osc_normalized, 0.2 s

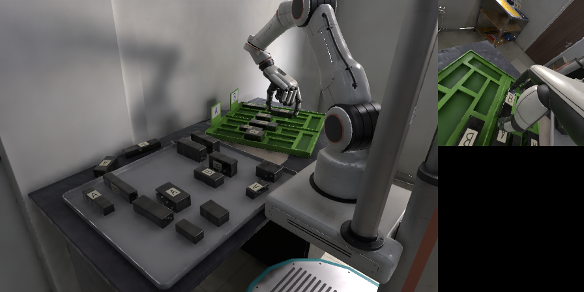R 489 -342 97, 0 2 -100, -97 -26 0, 63, tips 21 10 177, 22 125 178, 9 64 89, -15 61 79, -31 60 72. Camera -193 732 573, 62 -63 -46, -71 -70 0

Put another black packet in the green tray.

[0.053, -0.356, -0.040, -0.002, 0.005, 0.032, 0.29, 0.000, 0.000, 0.000, -0.006, 0.008, 0.003, 0.000, 0.000, 0.000, 0.000, 0.000, 0.000, 0.000, 0.000, 0.000]
